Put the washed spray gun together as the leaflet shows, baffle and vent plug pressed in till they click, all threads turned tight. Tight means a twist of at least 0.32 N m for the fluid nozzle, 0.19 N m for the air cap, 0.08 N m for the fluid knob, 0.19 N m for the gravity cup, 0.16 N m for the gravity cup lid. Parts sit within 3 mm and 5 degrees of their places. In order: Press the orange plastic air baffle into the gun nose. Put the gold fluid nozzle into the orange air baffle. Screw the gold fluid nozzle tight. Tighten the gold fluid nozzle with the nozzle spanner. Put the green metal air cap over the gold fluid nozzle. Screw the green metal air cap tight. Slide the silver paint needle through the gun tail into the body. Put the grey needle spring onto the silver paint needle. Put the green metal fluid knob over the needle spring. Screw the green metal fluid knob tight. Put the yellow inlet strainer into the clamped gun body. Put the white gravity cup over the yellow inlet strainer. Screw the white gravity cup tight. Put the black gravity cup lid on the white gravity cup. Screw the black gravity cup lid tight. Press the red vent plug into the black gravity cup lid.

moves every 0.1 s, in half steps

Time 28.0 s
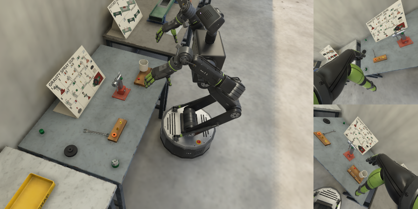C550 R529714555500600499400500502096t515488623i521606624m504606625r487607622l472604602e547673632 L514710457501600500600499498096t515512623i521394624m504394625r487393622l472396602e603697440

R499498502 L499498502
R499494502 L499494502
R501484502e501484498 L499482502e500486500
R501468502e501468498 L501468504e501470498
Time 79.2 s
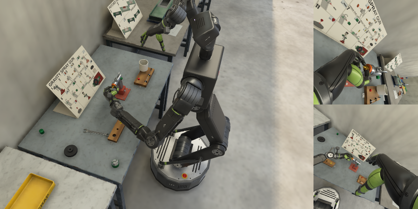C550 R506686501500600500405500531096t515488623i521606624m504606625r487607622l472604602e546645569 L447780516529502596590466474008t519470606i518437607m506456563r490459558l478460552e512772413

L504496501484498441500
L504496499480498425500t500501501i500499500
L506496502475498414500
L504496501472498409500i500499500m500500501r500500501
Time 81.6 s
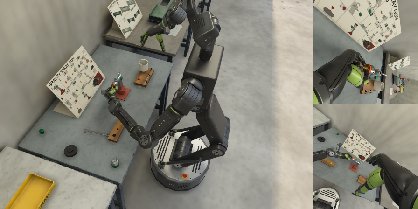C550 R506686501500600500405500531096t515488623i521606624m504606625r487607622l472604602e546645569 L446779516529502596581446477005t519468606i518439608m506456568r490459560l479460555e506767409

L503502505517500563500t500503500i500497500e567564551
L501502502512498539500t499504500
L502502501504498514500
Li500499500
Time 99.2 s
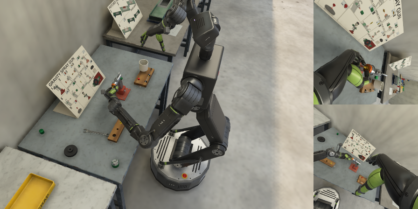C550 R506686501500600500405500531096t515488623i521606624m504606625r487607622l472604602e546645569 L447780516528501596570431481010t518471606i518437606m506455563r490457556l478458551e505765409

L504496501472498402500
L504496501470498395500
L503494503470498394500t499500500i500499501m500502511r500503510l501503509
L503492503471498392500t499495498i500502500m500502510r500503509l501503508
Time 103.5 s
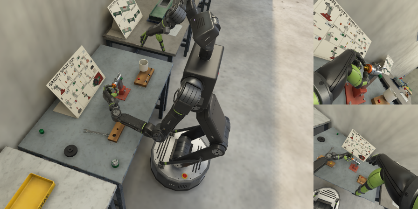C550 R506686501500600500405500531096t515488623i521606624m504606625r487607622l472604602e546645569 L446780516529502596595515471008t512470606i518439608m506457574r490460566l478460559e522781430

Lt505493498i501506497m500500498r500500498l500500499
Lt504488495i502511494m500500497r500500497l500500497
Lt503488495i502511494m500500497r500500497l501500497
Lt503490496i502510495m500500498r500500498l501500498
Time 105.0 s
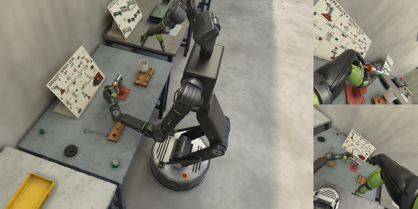C550 R506686501500600500405500531096t515488623i521606624m504606625r487607622l472604602e546645569 L446780515528501596595515472011t516471606i517435608m507457572r490460565l478460558e522781430

L494498477t501501500r500500501
L493500467497496497500m500500502
L492502462491492495500
L492506462486486492500l501501501
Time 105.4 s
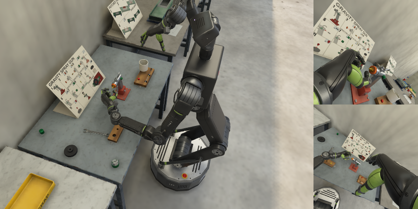C550 R506686501500600500405500531096t515488623i521606624m504606625r487607622l472604602e546645569 L444780509526504597596512474012t517472606i518433608m507457574r490460566l478460559e523781425

L492508464481480486500
L494510465477478485500
L493510467477478485500
L494508469477476485500
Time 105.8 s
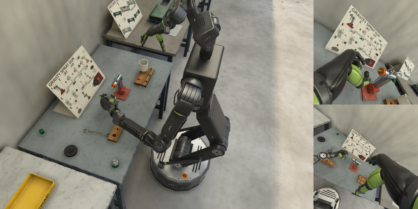C550 R506686501499600500405500531096t515488623i521606624m504606625r487607622l472604602e546645569 L441784500510520598600497491012t517472606i518433608m507457574r490460566l479461560e523777411

L496508472479478486500
L495506474479478486500
L493508473477476485500
L492510471477474485500i500501500
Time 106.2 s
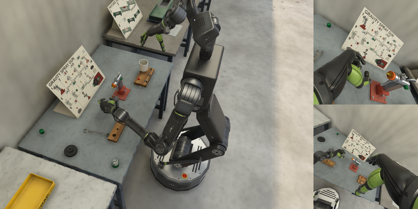C550 R506686501500600500405500531096t515488623i521606624m504606625r487607622l472604602e546645569 L439786495498533594599488507012t517472606i518433608m507457574r490460566l479461560e525776406

L491512468475476485500
L491510468476476483500
L491510468476474483500
L491510468475474485500t501499500
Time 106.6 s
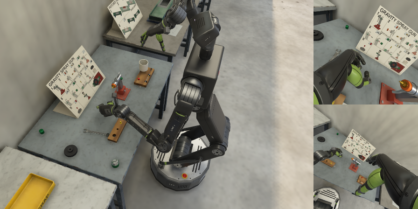C550 R506686501500600500405500531096t515488623i521606624m504606625r487607622l472604602e546645569 L436790487486551585594479528012t517472606i518434608m507457574r490460566l479461560e528779412

L492510471475476485500
L491510472475476485500
L489510472475476485500
L491510472475476485500
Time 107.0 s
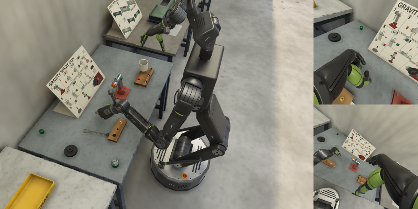C550 R506686501500600500405500531096t515488623i521606624m504606625r487607622l472604602e546645569 L433794479478569569583476551011t518472606i518434608m507457574r490460566l479461560e525780418

L489510472475476485500
L489510472477476485500
L491510472475476485500
L491512472476476483500t500499500i500502500
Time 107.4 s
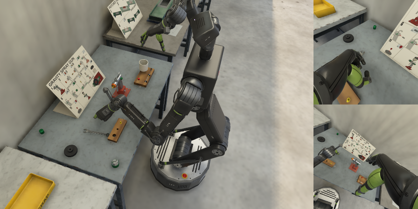C550 R506686501500600500405500531096t515488623i521606624m504606625r487607622l472604602e546645569 L430797472476583551569478569011t518471606i518434608m507457574r490460566l479461560e520779424

L489510474476476483500t500496499i501505498m500500498r500500498l500499498
L489510474475476485500t500499500i500501500m499500500r500500501l500499500
L487512471475476485500r500500501l500500501
L487512471477476485500m500500501
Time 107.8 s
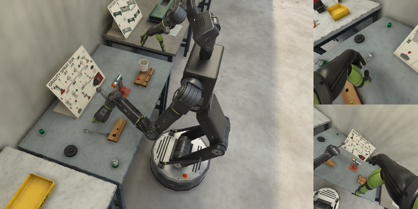C550 R506686501499600500405500531096t515488623i521606624m504606625r487607622l472604602e546645569 L427800465479593531553484583008t518470606i518436608m506457574r490460566l479461560e512776430

L489510472477476485500
L489512472475476485500
L487512471475476485500
L487512471475476485500
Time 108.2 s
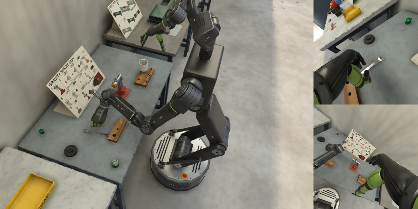C550 R506686501499600500405500531096t515488623i521606624m504606625r487607622l472604602e546645569 L424804457486598510535496593009t518470606i518436608m506457574r490460566l479461560e505772436

L487512471477476485500
L488516476479478486500
L490522478481480486500
L494528484486486490500
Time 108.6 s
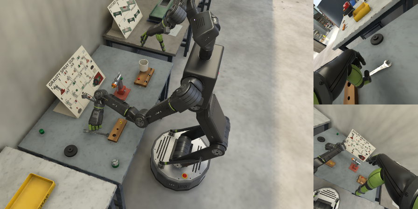C550 R506686501499600500405500531096t515488623i521606624m504606625r487607622l472604602e546645569 L422809452496600493520507598009t518470606i518436608m506457574r490460566l479461560e497765443

L497530489491492495500
L500528494494496498500
L500520500
L502512501
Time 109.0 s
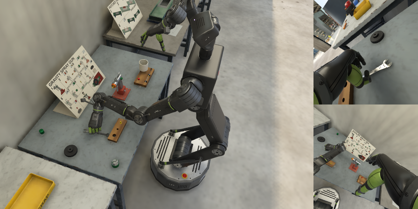C550 R506686501499600500405500531096t515488623i521606624m504606625r487607622l472604602e546645569 L421814450498599490518510598009t518470606i518436608m506457574r490460566l479461560e495763446

hold
hold
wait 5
L504498499
L504502501
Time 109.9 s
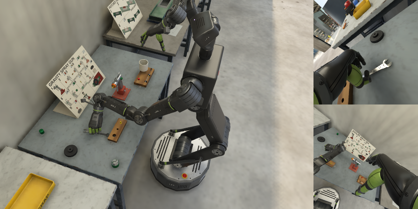C550 R506686501500600500405500531096t515488623i521606624m504606625r487607622l472604602e546645569 L421815450498599490518510598009t518470606i518436608m506457574r490460566l479461560e496764446

L505506504
L505506506
L505508504
L505506504
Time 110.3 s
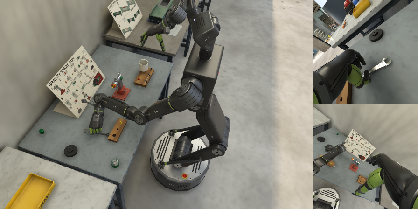C550 R506686501500600500405500531096t515488623i521606624m504606625r487607622l472604602e546645569 L422817451498599490518510598009t518470606i518436608m506457574r490460566l479461560e496764446

L505506504
L505506504
L505508504
L504508501
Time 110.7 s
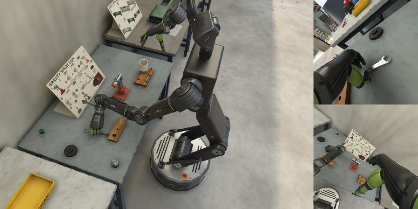C550 R506686501499600500405500531096t515488623i521606624m504606625r487607622l472604602e546645569 L423819451498599490518510598009t518470606i518436608m506457574r490460566l479461560e497764447

L502506501
L502504501
L502504501
L502506501
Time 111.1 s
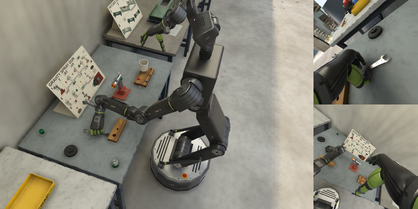C550 R506686501499600500405500531096t515488623i521606624m504606625r487607622l472604602e546645569 L423821451498599490518510598009t518470606i518436608m506457574r490460566l479461560e497764447

L502506501
L502506501
L502506501
L502506501
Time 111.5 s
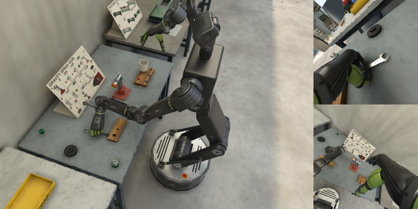C550 R506686501499600500405500531096t515488623i521606624m504606625r487607622l472604602e546645569 L423823451498599490518510598009t518470606i518436608m506457574r490460566l479461560e497764448

L502506501
L502496499
hold
Lt500501501
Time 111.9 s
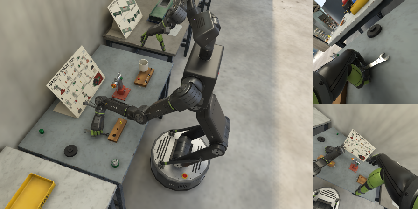C550 R506686501499600500405500531096t515488623i521606624m504606625r487607622l472604602e546645569 L423823452498599490518510598009t517470606i518436608m506457574r490460566l479461560e496764448

hold
hold
L504498501
Lt500495500i500505500
hold
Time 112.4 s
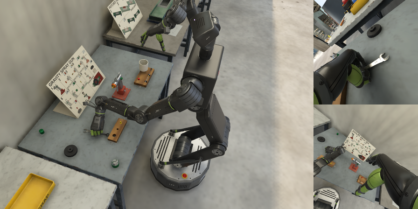C550 R506686501499600500405500531096t515488623i521606624m504606625r487607622l472604602e546645569 L423823451498599490518510598005t517468606i518438608m506457574r490460566l479461560e497764448

Li501505500
Li501505500
Li501505500
Lt500501499i500502498r500500499l500500499
Lt500499498i500503497m500500498r500500498l500500498
L502500501i500502498m500500497r500500497l501500497
